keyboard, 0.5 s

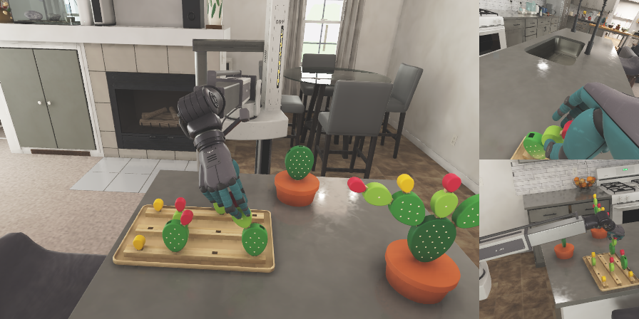R 16 354 523, 44 90 -1, -2 0 -100, 29, tips 15 25 121, 22 69 123, 2 67 123, -8 29 68, -17 30 60. Base. Camera 507, 1 43 90, 100 -2 0

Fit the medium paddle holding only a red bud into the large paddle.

> a65 r47 w4 j7 z5 middle 3 1 0 ring -1 3 8 little 0 2 8
